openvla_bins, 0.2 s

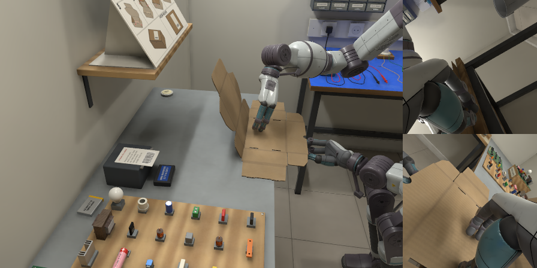R 220 -46 1240, -23 80 55, -21 51 -83, 52, tips 20 22 153, 30 93 155, 6 94 154. L 356 63 1179, -98 -5 21, -20 54 -82, 0, tips 20 -51 152, 30 -65 155, 6 -63 154. Base. Camera 1467, -1 -84 -55

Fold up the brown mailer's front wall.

128 128 128 128 128 128 111 129 128 127 128 129 128 128 128 128 128 127 127 128 128 128 0 128 128 128 128 128 128 128 128 128 128 128 128
